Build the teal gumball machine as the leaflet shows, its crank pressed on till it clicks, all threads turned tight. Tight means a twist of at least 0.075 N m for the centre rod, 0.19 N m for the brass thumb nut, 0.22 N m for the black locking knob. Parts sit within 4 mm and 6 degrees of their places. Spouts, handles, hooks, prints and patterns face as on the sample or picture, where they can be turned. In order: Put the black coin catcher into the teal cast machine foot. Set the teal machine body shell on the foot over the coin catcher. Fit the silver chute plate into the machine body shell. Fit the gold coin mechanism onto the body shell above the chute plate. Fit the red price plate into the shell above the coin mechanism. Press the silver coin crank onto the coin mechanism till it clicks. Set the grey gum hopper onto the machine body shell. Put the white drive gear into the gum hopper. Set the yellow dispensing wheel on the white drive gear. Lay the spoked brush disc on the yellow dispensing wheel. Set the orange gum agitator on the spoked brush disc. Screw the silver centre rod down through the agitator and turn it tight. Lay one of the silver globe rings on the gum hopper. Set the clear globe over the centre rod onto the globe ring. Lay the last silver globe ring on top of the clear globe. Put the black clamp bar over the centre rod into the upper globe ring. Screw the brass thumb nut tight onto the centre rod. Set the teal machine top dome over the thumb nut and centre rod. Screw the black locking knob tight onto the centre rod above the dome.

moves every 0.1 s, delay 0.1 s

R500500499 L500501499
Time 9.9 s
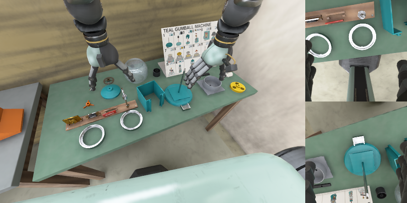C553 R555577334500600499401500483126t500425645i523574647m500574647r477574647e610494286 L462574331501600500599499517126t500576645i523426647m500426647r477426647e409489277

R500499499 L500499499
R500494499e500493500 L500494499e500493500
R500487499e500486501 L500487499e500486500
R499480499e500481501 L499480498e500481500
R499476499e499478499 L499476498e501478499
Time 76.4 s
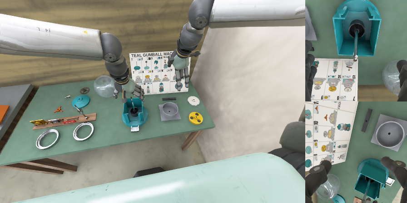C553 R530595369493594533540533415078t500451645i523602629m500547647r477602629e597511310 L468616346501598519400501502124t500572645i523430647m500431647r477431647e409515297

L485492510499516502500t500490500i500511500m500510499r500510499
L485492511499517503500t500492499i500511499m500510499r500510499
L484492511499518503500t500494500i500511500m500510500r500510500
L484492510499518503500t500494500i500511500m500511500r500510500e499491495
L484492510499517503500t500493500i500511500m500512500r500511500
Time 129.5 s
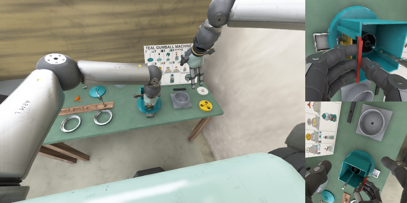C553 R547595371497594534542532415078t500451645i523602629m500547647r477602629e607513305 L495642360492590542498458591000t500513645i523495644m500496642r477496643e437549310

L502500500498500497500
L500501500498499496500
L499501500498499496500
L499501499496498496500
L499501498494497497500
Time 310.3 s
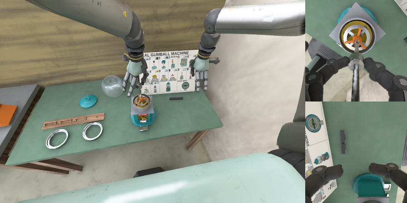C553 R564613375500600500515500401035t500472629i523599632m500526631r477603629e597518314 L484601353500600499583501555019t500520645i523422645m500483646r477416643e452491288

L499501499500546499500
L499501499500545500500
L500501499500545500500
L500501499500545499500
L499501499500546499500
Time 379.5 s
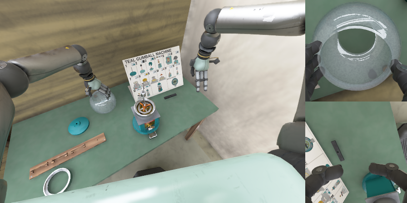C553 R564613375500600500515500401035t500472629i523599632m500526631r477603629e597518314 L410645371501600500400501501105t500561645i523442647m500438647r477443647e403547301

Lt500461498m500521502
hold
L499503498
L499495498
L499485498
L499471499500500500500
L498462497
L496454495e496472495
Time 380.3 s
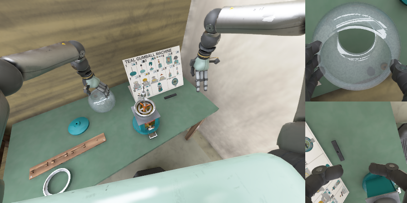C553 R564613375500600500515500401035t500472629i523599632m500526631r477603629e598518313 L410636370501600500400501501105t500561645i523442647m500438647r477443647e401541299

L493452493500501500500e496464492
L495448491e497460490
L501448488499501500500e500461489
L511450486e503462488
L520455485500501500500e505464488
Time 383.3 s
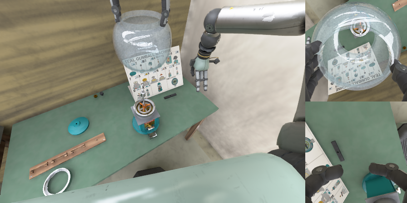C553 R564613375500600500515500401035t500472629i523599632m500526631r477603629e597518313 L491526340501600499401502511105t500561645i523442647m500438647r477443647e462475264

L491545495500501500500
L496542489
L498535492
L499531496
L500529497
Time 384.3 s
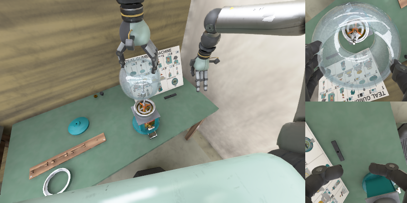C553 R564613375500600500515500401035t500472629i523599632m500526631r477603629e597518313 L487567339502600499401502512105t500561645i523443647m500438647r477443647e435486283

L500540498e492516515
L499538499
L499537498
L499530498
L500522499
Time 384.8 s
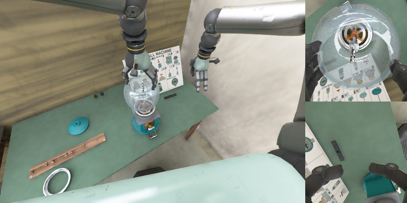C553 R564613375500600500515500401035t500472629i523599632m500526631r477603629e597518313 L488588339502600499401502512105t500561645i523442647m500438647r477443647e431495291

L500510499
L500503498
hold
hold
L499499499
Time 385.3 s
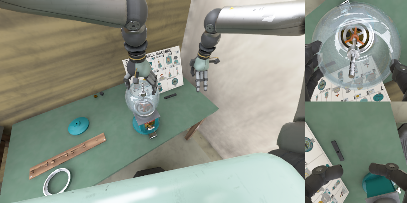C553 R564613375500600500515500401035t500472629i523599632m500526631r477603629e597518313 L488592339502600499401502512105t500561645i523443647m500438647r477443647e431497292

hold
L499499499
L499499499
L499499499
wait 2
L501501501498500500500
L502502504496500501500
L503503507494500501500
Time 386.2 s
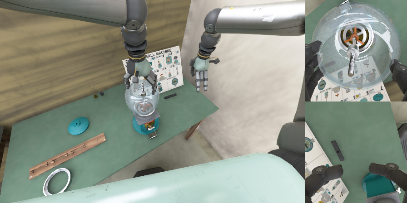C553 R564613375500600500515500401035t500472629i523599632m500526631r477603629e597518313 L488592340502600497401502512105t500561645i523443647m500438647r477443647e434497293

L505504508493500501500
L504506506495500501500
L502507503497500501500t500462498i500522500m500522501r500521500
L500507500
L499507498
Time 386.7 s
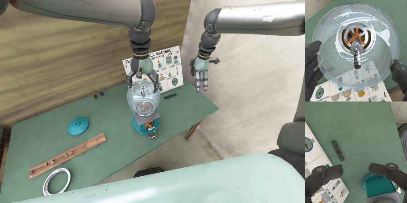C553 R564613375500600500515500401035t500472629i523599632m500526631r477603629e597518313 L489595343500599487401501512105t500561645i523443647m500439647r477443647e441501296

L499505499
L500503500
L500501501
L500500502
hold
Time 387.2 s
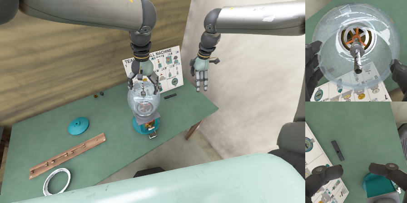C553 R564613375500600500515500401035t500472629i523599632m500526631r477603629e597518313 L490597344500599488401501512105t500561645i523443647m500439647r477443647e442502296

L499501499501500500500
L498501495504500500500
L498501492506500499500
L498500491506501499500
L498501491505501499500
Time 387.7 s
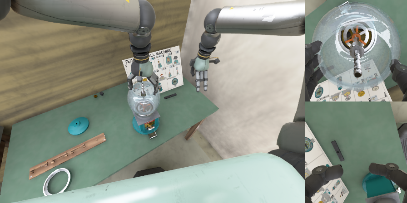C553 R564613375500600500515500401035t500472629i523599632m500526631r477603629e597518313 L489598342500600494401501512105t500561645i523443647m500439647r477443647e436501296

L499501492504500499500
L499500493503500499500
hold
L500500498
hold
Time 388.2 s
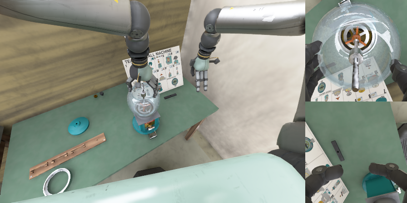C553 R564613375500600500515500401035t500472629i523599632m500526631r477603629e597518313 L489598340501600500401502513105t500561645i523443647m500439647r477443647e432500295

hold
hold
hold
hold
L500501498e503497499
Le503497499
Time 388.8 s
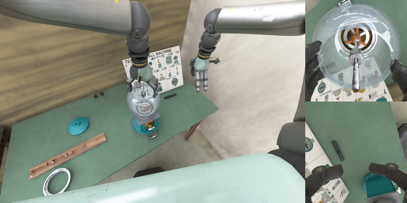C553 R564613375500600500515500401035t500472629i523599632m500526631r477603629e597518313 L489599340501600499401502513105t500561645i523443647m500439647r477443647e433500294

hold
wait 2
L499501499
L499503499
L499504499
L499503498
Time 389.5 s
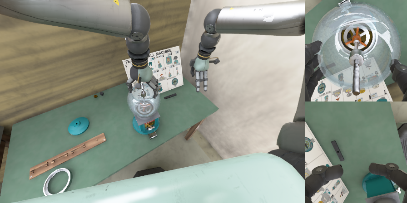C553 R564613375500600500515500401035t500472629i523599632m500526631r477603629e597518313 L489600340501600499401502513105t500561645i523443647m500439647r477443647e433500295

L500500499
hold
L500500499
hold
hold
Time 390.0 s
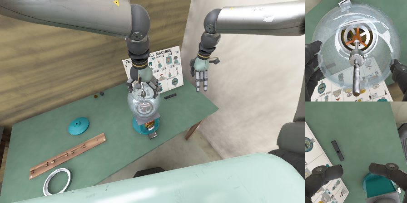C553 R564613375500600500515500401035t500472629i523599632m500526631r477603629e597518313 L489600340502600499401502513105t500561645i523443647m500439647r477443646e433500295

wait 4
L499501498t500480501i500511501m500511501r500510501
Lt500501500i500500501m500500501r500500501
Li500499500m500499500r500499500
L500501499
Lt500500501i500499500m500499500r500499500
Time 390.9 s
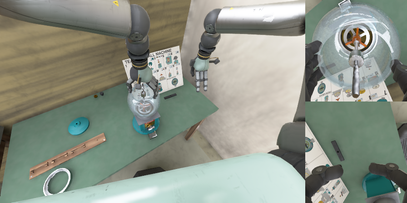C553 R564613375500600500515500401035t500472629i523599632m500526631r477603629e597518313 L489600340502600499401502513109t500563644i523441647m500437647r477442647e433500295

Lt500501500i500499500r500499500
Lt500504500i500495500m500495500r500494500
Lt500508500i500492500m500492500r500490500
Lt500511499i500490500m500491500r500489500
Lt500509500i500491500m500492499r500491500
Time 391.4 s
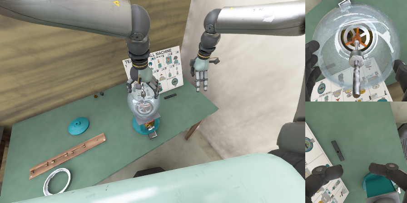C553 R564613375500600500515500401035t500472629i523599632m500526631r477603629e597518313 L489600340501600499401501513124t500571645i523433647m500429646r477432647e433500295

Lt500504500m500497500r500496500
Lt500500501
Lm500502501
Lm500503500
L499499499
L499496499m500501500
L500492499
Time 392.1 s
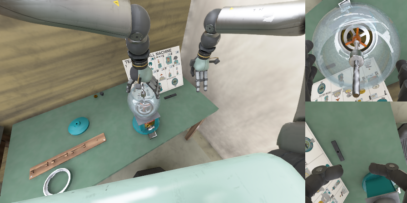C553 R564613375500600500515500401035t500472629i523599632m500526631r477603629e597518313 L489599340501600499401502513126t500574645i523428647m500428646r477428646e433500294

L500487499
L499481499
L499474498
L500469498
L500468499
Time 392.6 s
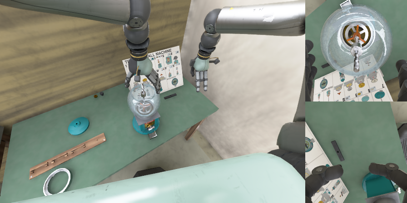C553 R564613375500600500515500401035t500472629i523599632m500526631r477603629e597518313 L489587340502600499401502513126t500574645i523428647m500428647r477428646e433494290

L500472499
L500481499
L500489499
hold
hold
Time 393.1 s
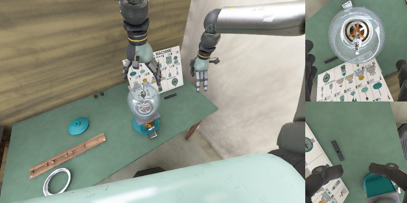C553 R564613375500600500515500401035t500472629i523599632m500526631r477603629e597518313 L489577340502600499401502513126t500574645i523428647m500428647r477428646e434490287

hold
R497494495502500500500 L492500493500498501500t500503499i500496499m500497499r500496499e494496496
R494487490504500500500 L485500487500496501500t500507497i500493497m500493497r500493497e484495493
R491477485506500500500 L477500480501495500500t500507497i500493497m500493497r500493497e471496490
R489471481508500501500 L469501474501494499500e463497487
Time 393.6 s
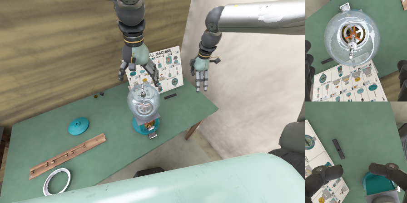C553 R562607372500600505515505401035t500472629i523599632m500526631r477603629e601515309 L484577335501600500400501508126t500579643i523422645m500423645r477422644e427488284

R487466478510500501500 L464500470500492500500t500503498
R485464476510500501500 L463501469500492500500i500499499
R486463475510500501500 L462507469500491500500
R486465476510500501500 L464514471500491500500
R487467477509500500500e508486482 L470521475500492500500
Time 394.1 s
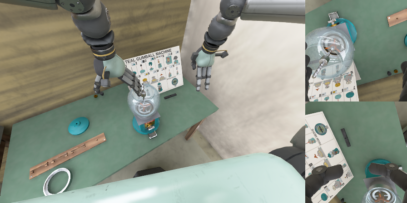C553 R554588360498597525515525404035t500472629i523599632m500526631r477603629e612509297 L464580319502600501400502492126t500581642i523420643m500421644r477421644e403490275

R488471480508500500500e505486485 L476525479499493500500
R491479485506500501500e503491489 L483522486499495501500
R495487491503500501500 L490515492500497501500
R498494495501500500500 L496508495500498500500
hold
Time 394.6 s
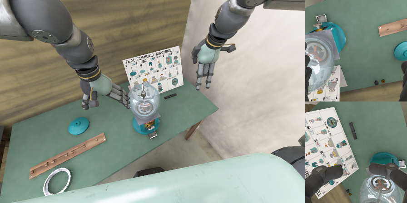C553 R550577354498594534515534407035t500472629i523599632m500526631r477603629e614504292 L455589313501600500401501483126t500581641i523420643m500421644r477421644e394495273

R500500499500500500500 L500501499
hold
hold
hold
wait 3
B498503503
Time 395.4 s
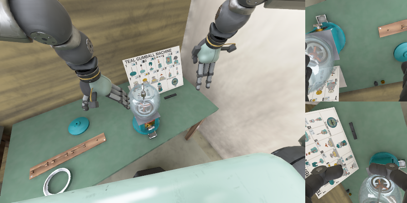C553 R550577354498594534515534407035t500472629i523599632m500526631r477603629e614504292 L456590313501600500401501483126t500581641i523420643m500421644r477421644e394495273

B492511513
L499500499 B483521526
B474531538
B467540548
B463545554
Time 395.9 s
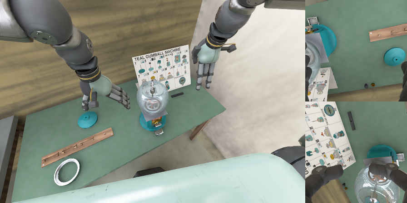C553 R550578353497594534515534407035t500472629i523599632m500526631r477603629e609504291 L455589312501600500401501483126t500581641i523420643m500421644r477421644e390495268

L499501498 B462545556
B464543553
B467539549
R501501499 B473532540
B481523530
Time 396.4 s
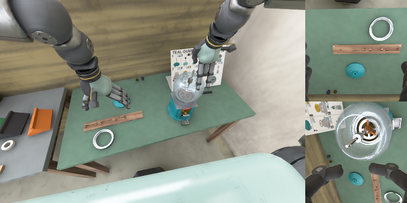C552 R551577354498594534515534407035t500472629i523599632m500526631r477603629e612504292 L456590313502600500401502483126t500581641i523420643m500421644r477421644e393495271

B489514518
hold
hold
hold
hold
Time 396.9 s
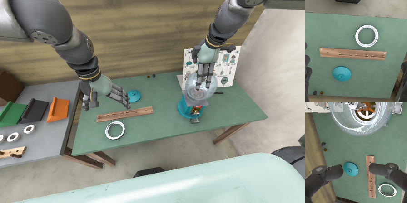C553 R550578354498594534515534407035t500472629i523599632m500526631r477603629e613504292 L456590313501600500401501483126t500581641i523420643m500421644r477421644e394495273

hold
hold
hold
hold
L498510499
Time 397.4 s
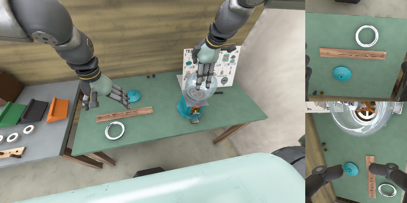C553 R550577354498594534515534407035t500472629i523599632m500526631r477603629e614504292 L456590313501600500401501483126t500581641i523420643m500421644r477421644e395495274

L495521499
L492533500
L491543501
L490549502e495524516
L489552501e496526516
